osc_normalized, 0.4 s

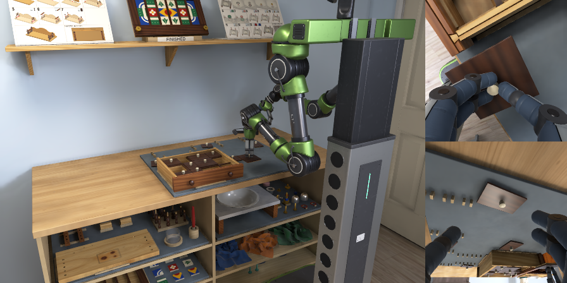R 709 -102 135, -20 46 -87, -92 -40 0, 83, tips 0 -51 146, 12 49 147, -12 50 146. L 348 215 112, 1 0 -100, 84 -55 0, 2, tips 0 10 146, 12 -8 147, -12 -10 147. Base. Camera -988 1109 723, 84 -43 -32, -46 -89 -1

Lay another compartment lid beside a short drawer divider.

[0.000, 0.000, 0.000, 0.000, 0.000, 0.000, -0.34, 0.000, 0.000, 0.000, 0.000, 0.000, 0.000, 0.000, 0.000, 0.000, 0.146, 0.499, 0.030, -0.001, -0.004, 0.014, 1.00, 0.000, 0.000, 0.000, 0.000, 0.000, 0.000, 0.000, 0.000, 0.000, 0.000, 0.000, 0.000]
